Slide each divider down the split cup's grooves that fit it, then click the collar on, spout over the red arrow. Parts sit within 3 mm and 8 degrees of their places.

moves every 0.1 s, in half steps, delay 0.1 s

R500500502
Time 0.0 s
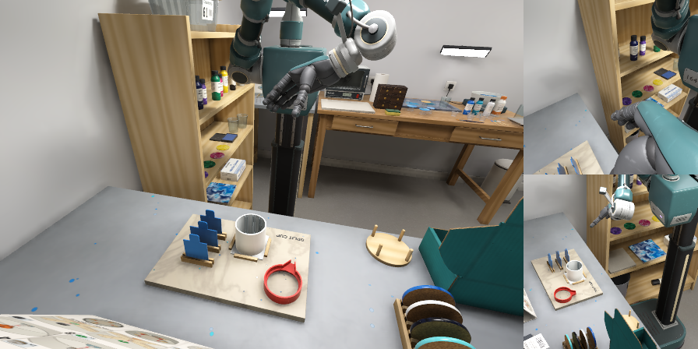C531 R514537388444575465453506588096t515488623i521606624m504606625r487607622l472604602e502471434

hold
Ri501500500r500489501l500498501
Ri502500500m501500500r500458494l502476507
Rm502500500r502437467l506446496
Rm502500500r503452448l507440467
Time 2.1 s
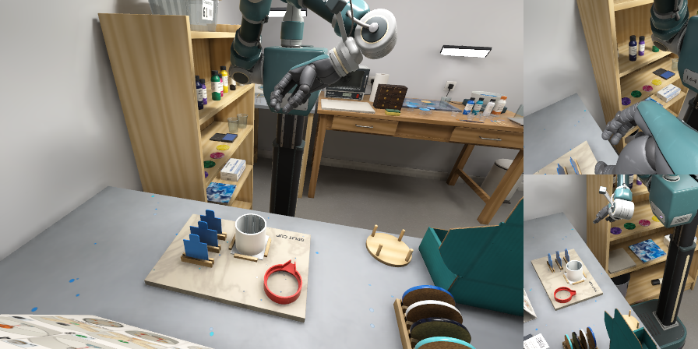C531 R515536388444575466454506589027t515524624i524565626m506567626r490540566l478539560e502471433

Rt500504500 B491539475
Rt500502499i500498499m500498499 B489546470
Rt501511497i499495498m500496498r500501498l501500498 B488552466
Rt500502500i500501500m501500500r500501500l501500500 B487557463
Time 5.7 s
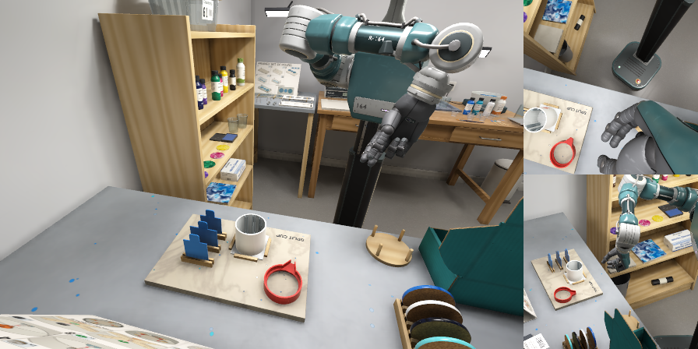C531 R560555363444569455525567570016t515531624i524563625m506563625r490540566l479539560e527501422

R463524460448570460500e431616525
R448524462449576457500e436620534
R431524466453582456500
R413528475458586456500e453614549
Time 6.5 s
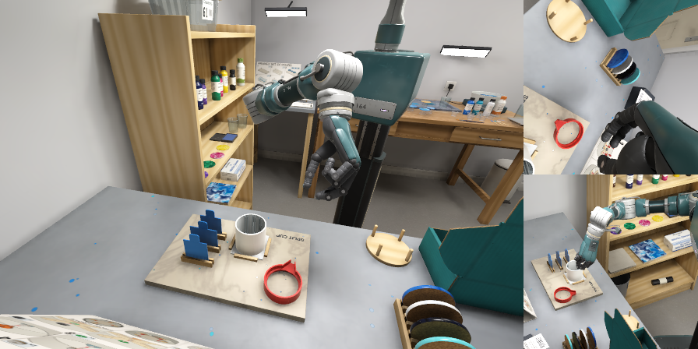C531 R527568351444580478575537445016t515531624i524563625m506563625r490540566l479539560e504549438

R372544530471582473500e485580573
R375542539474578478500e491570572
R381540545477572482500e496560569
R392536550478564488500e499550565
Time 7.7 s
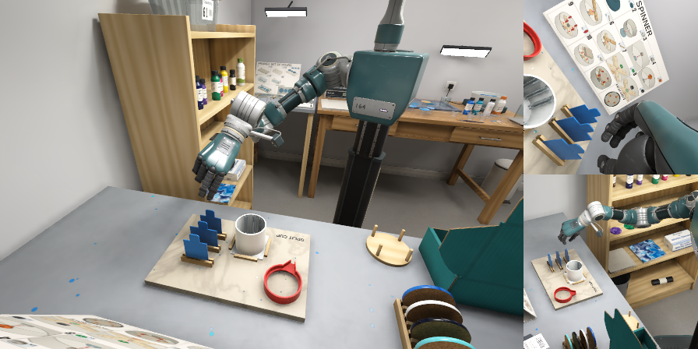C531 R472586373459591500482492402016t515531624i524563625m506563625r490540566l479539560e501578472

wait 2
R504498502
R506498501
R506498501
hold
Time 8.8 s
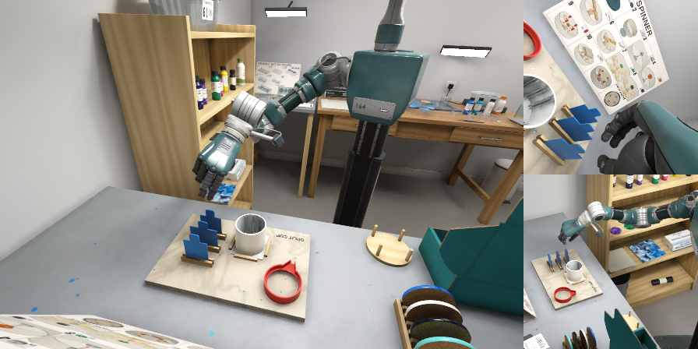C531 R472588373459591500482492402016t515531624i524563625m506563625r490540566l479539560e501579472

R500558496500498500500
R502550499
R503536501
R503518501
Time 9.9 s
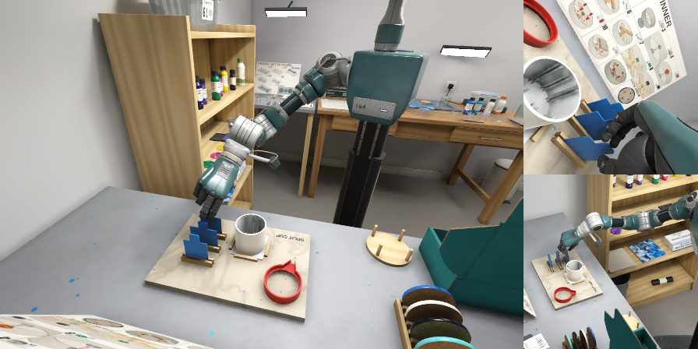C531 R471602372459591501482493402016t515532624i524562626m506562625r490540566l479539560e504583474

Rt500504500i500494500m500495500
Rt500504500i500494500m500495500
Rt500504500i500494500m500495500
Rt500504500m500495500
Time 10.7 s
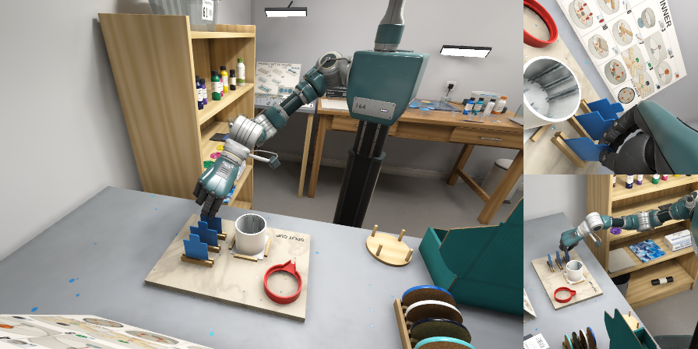C531 R471602372459591501482493402000t515539624i523552626m506553625r490540566l479539559e504583474

R504478500500498500500t502516494r500500497
R507460500500494500500r500500497l501500498
R512452500500482500500r500500497l501501498
R516454499500468500500m500494497r500500497l501501498
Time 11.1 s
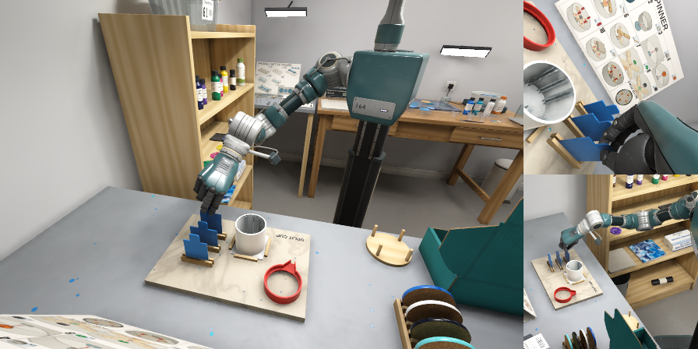C531 R472598372459591500484493402000t515540624i524552625m505553624r490540562l479539556e503582474

R518458498499462498500r500500497l500500498
R519464500499462498500l500500498
R521468499500462500500r499501498l500500498
R521468499500460500500
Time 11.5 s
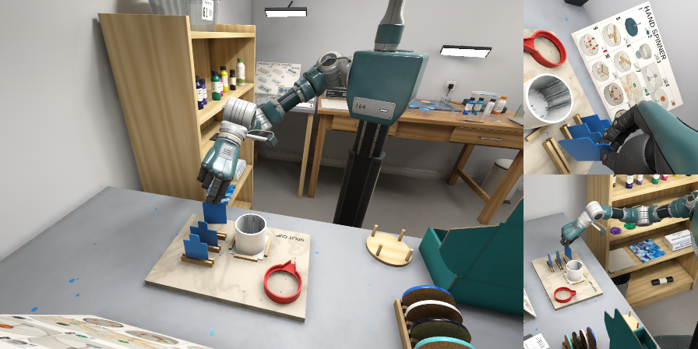C531 R474590372461592491506492400000t515540624i524552625m506553624r491540559l479540554e499577476

R522474498502460499500
R522476498501462497500r500501499l500501499
R526480496499462498500
R527482494499460498500
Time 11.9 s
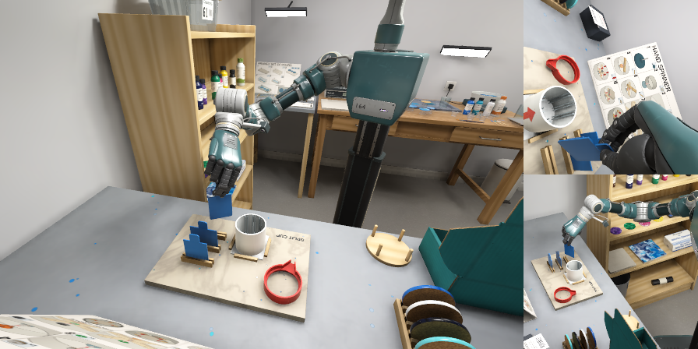C531 R479583371466592478537492408000t515540624i524552625m506553624r490541557l479541552e496573476

R530488495500460500500r500501499l500501499
R530492495500462500500
R532496494502462499500
R535498495502460499500
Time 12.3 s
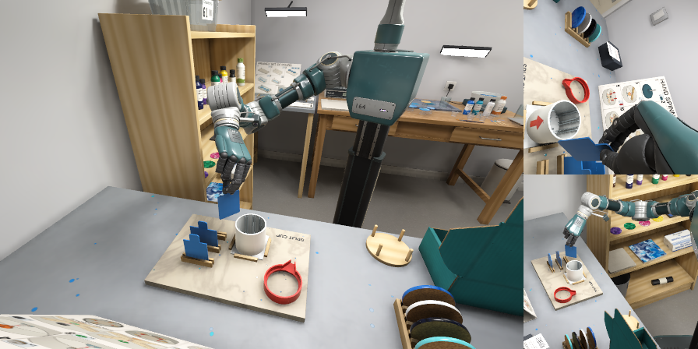C531 R485581369474591469562491422000t515540624i524552625m506553624r490542556l478542551e495571474

R535500495499460498500
R533500493499462498500
R533500493500462500500
R535500492500460500500
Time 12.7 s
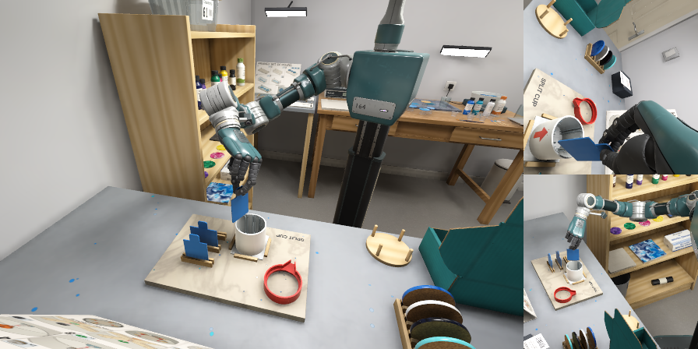C531 R492580367485591462582490443000t515540624i524552625m506553624r490542556l478542551e496570469

R535500492502460499500
R533500493502462499500
R527498494500470500500
R522500498500478500500
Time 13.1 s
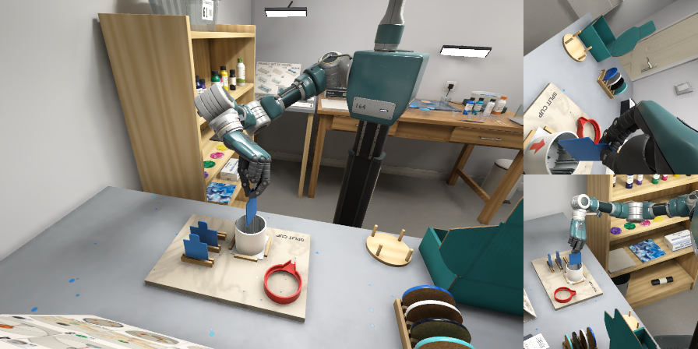C531 R499581365496591459594490469000t515540624i524552625m506553624r490542556l478542551e497568462

R513500499500488500500
R507500500
hold
hold
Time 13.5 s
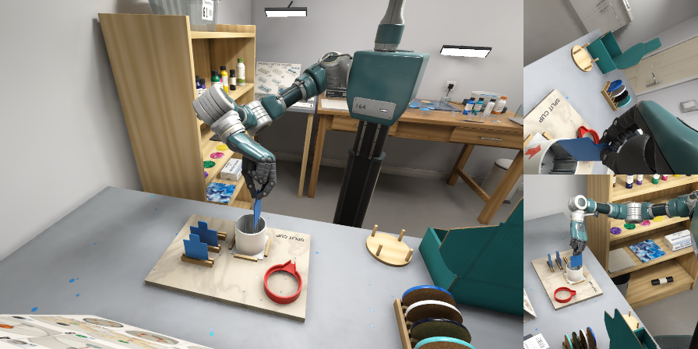C531 R502581365501591459597490479000t515540624i524552625m506553624r490542556l478542551e498567459

R503500501501500502500
R504504500
R505508497500500504500
R505510497500500504500
R504508500500500504500
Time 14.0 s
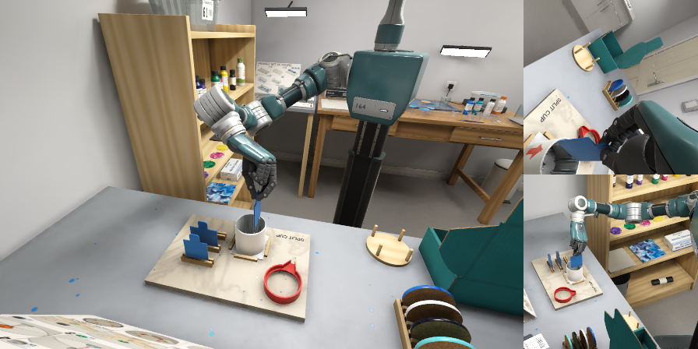C531 R502582365500591459597491479000t515540624i524552625m506553624r490542556l478542551e498567459

R503508501
R503508501
R503510501
R503498501
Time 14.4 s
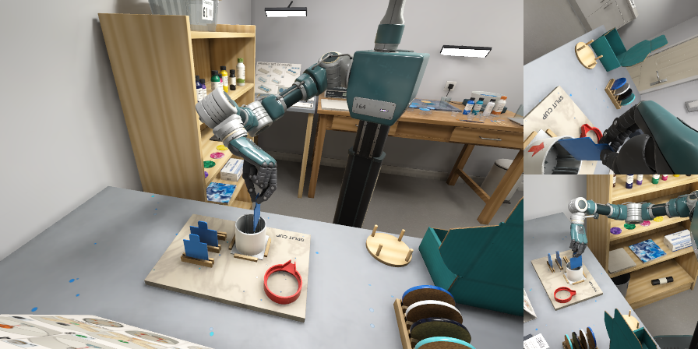C531 R502583364498591459597493479000t515540624i524552625m506553624r490542556l478542551e498567459

hold
hold
hold
hold
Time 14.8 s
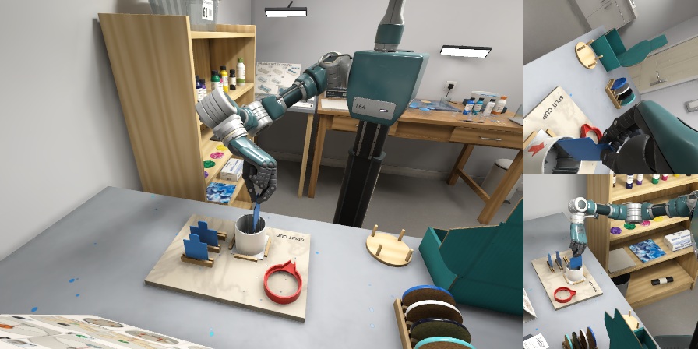C531 R502583364498591460597493479000t515540624i524552625m506553625r490542556l478542551e498567459

hold
R503498501t502515494i498491496m500495498r500501500
R504494502
R504492502
R504494502496500498500
R503498501493500497500
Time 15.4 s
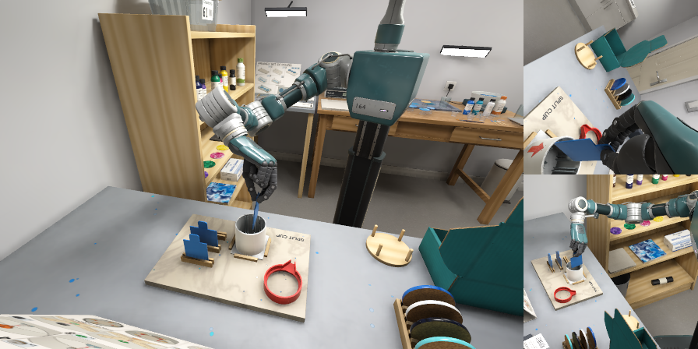C531 R502582364498591460597493479000t515540624i524552625m506553625r490543556l478542551e498567459

R503504501
R503508501497500499500
R504510500
R503510501m500493497
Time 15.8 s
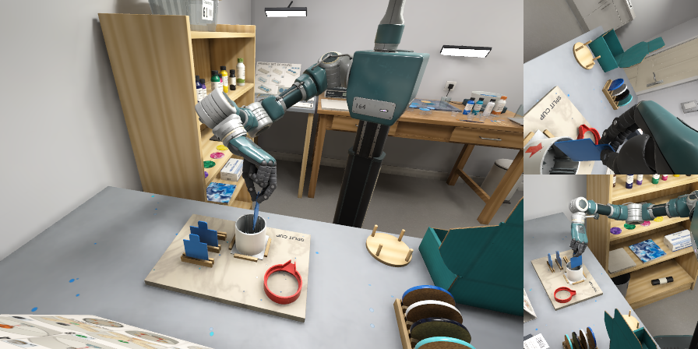C531 R502583364499590457597491479000t515540624i524552625m506553625r490543556l478542551e499569460

R503510501
R504510502
R504508502
R503506501
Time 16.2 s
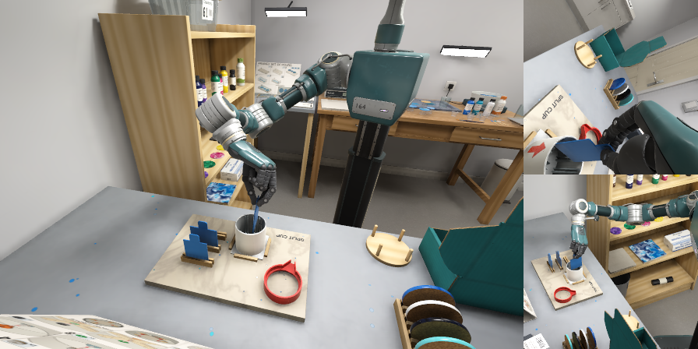C531 R502585364500590456597490479000t515540624i524551625m507553625r490543556l478542551e499570461

hold
hold
Rt503515494
hold
R506504501
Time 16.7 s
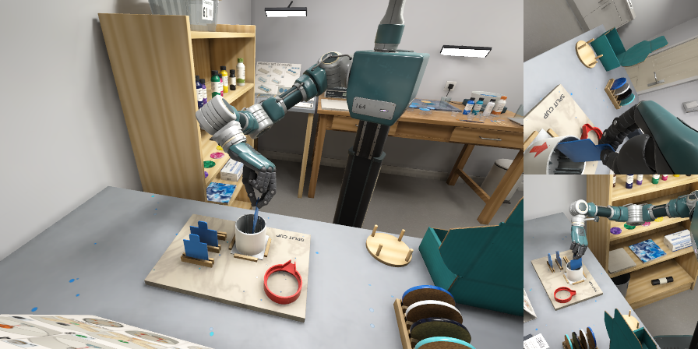C531 R502586364499590456597490479000t515540624i524551625m507553625r490543556l478542551e499570461

R504520502
R503538501
R503552501
R503554501
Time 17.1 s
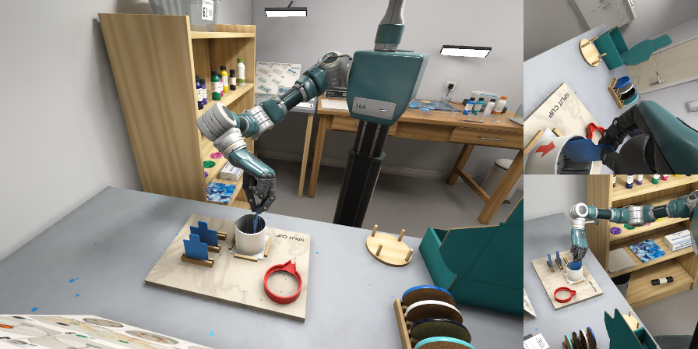C531 R502592364500590456597490479000t515540624i524551625m507553625r490543556l478542551e500572462

R504544502
R503530501t504515494i497492497m499492496
R503514501
hold
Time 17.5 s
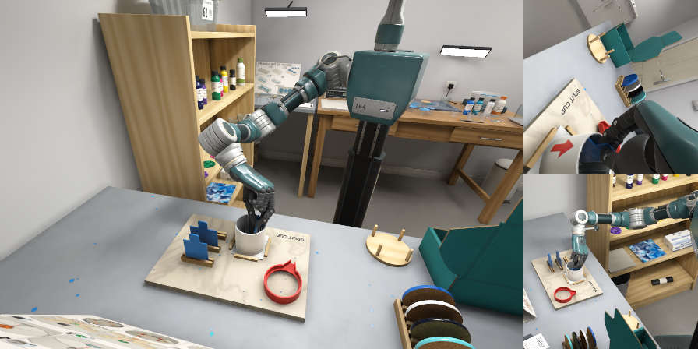C531 R502600364500590456597490479000t515540623i524552625m507553625r490543556l478542551e502575463

hold
R503486501
R503472501
R503456501
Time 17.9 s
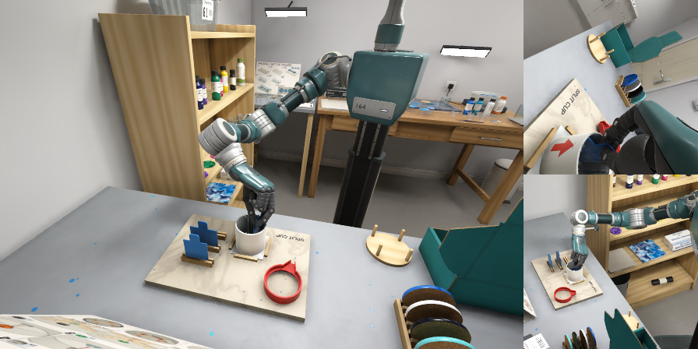C531 R502599364499590456597490479000t515540623i523552625m507553625r490543556l478542551e502575463

R503448501
R503442501
R504444500
R506448498496502498500
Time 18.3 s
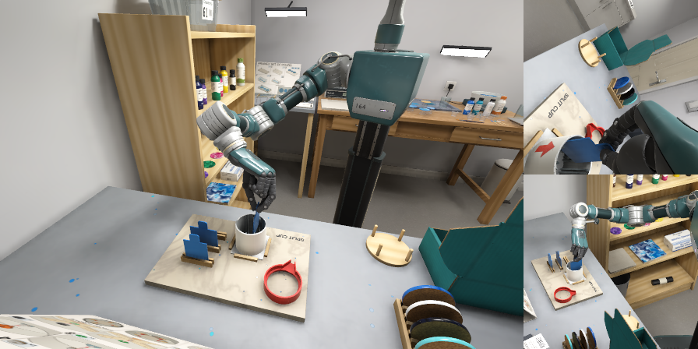C531 R502588365499590456597491479000t515540624i523552625m507553625r490543556l478542551e500572462

R506458498494506494500
R506474498493506493500
R507490500493506493500
R506498498495504496500
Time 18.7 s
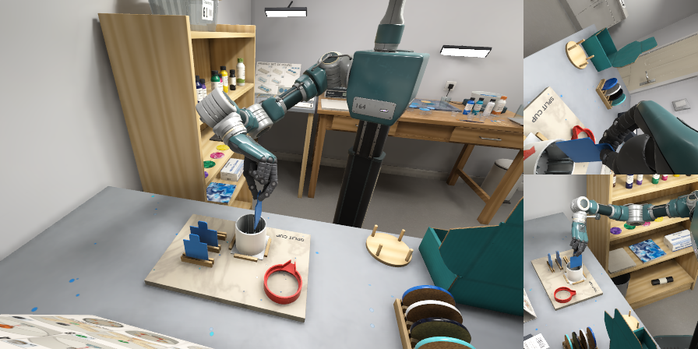C531 R503581364501588453596486476000t515540624i523552625m507553625r490543556l478542551e499570461

hold
hold
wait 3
R503500501501498502500
R503504501504492502500
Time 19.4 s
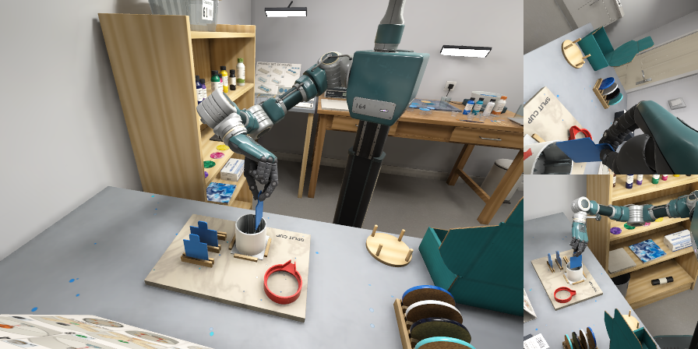C531 R503581364502587452596484475000t515540624i523552625m507553625r490543556l478542551e499571462

R502508499504492502500
R502510499503494501500
R503508501
R503508501
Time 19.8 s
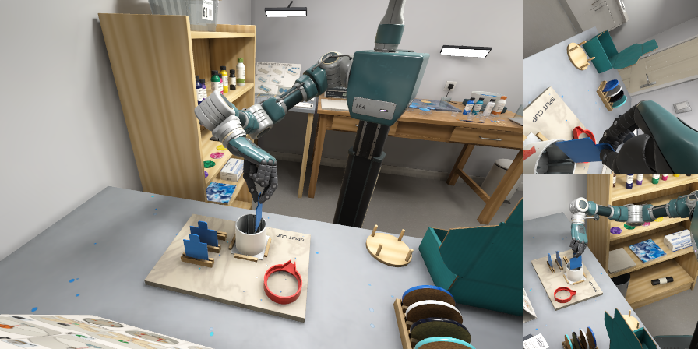C531 R503582364503588453597486479000t515540624i523552625m507553625r490543556l478542551e500570460

R503508501
R503510501m498492496
R504510502
R504510502
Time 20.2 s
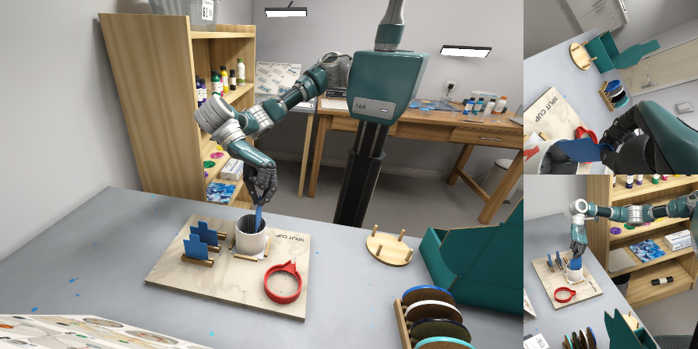C531 R503585364503589454597486480000t515540624i523552625m507553625r490543556l478542551e500571461

R503506501
hold
hold
hold
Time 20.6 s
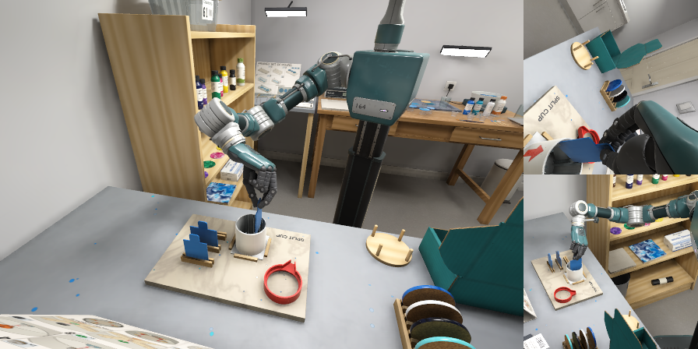C531 R503586364503589454597486480000t515540624i523552625m506553625r490543556l478542551e500572461

R503516501
R503534501
R504550502
R504554502
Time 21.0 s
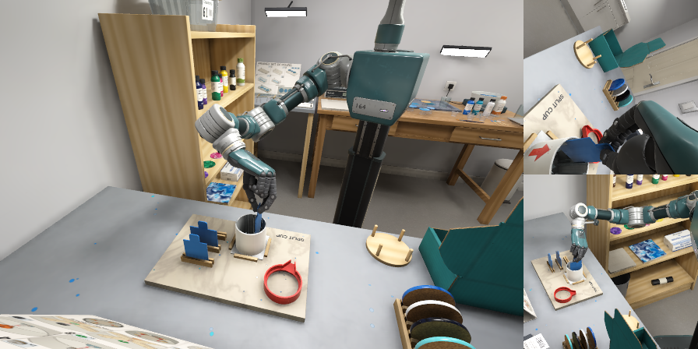C531 R503591364503589454597486480000t515540624i523552625m506553625r490543556l478542551e501573461

R504550502
R503534501
R503518501
hold
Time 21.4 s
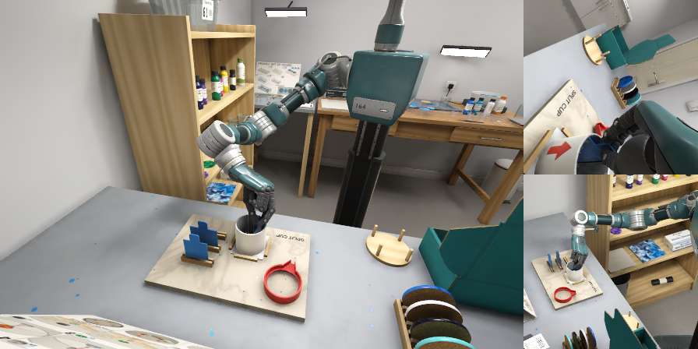C531 R503600364503589454597486480000t515540623i523552625m506553625r490543556l478542551e503577463

hold
R503498501t503511496i499494498m500494497
R503496501t501504499i500498499m500498499
Rt500499500i500501500m500501500
R503492501t500499500m500501500
R503476501t500498500i499502500m500502500
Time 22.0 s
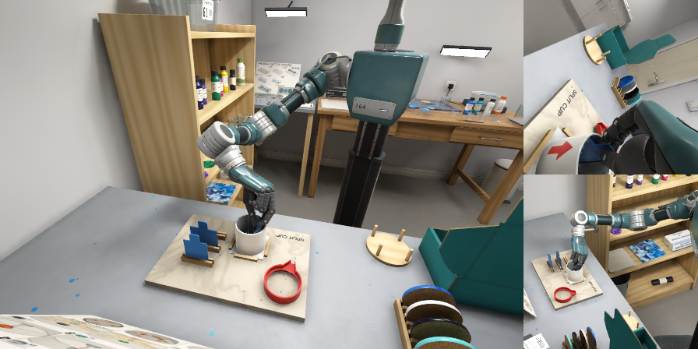C531 R503600364503589454597486480000t515539624i524553626m506554625r490543556l478542551e503577463

R500460500500504500500t500498500i500502500m500502500
R492460498500518500500t500495500i500507500m500506500r500499501l500499501e486486511
R483472499501530502500t500494500i500508500m500507500r500500503
R477486501501538502500r500499504l501498505
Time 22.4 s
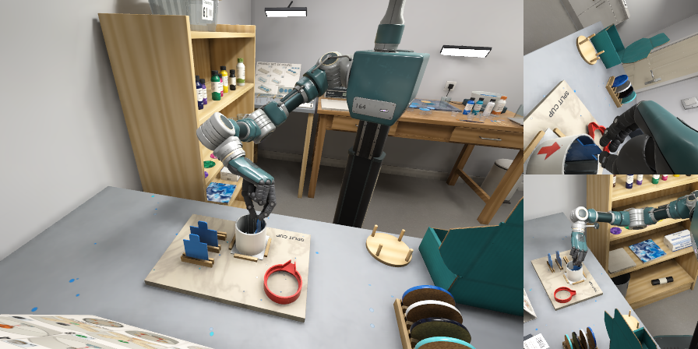C531 R502595364502589454596486477004t515537624i523555626m506556625r490543556l478542551e501575463

R476496499501538502500r500498507l501499503
R476500496501538502500l501499506
R476500496500538500500r500499505
R477500498500540500500r500500502l500499504
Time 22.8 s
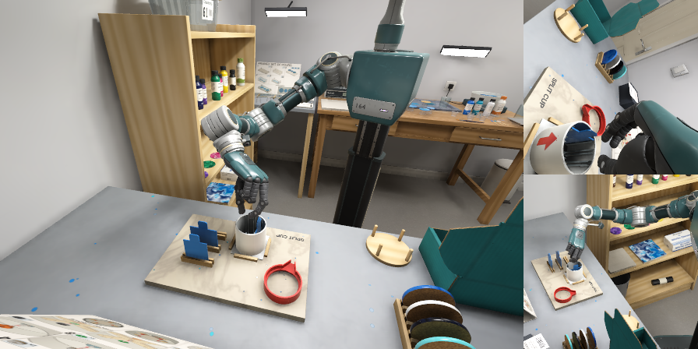C531 R496593363489589456587487452016t515532624i523563626m506563625r490541562l479540555e500576469

R477498498501540502500r500500501
R476498496501538502500
R476500496501538502500
R476500496501538502500
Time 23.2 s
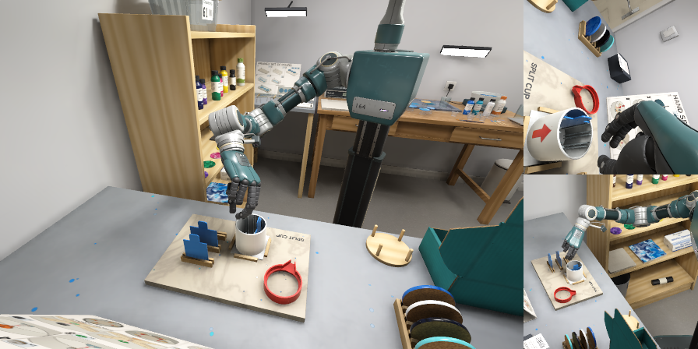C531 R489593363476590463567488427016t515531624i523563626m506563625r490540566l479539560e500577472

R475498497501538502500
R475498497500538500500
R476500496501540502500
R476500496501540502500
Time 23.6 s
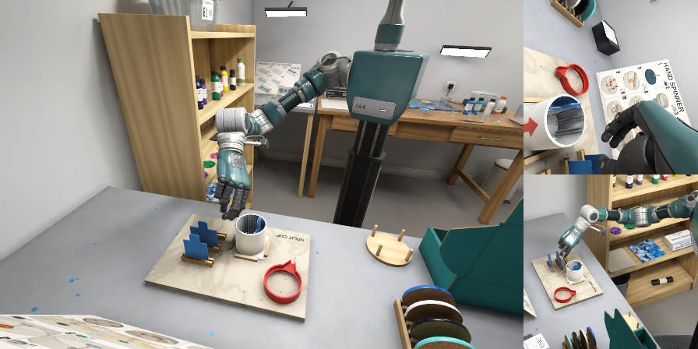C531 R483593362467590472544489411016t515531624i523563626m506563625r490540566l479539560e500578472

R476498496501538502500
R476498496503538501500
R473498496503538501500
R473500496501538502500
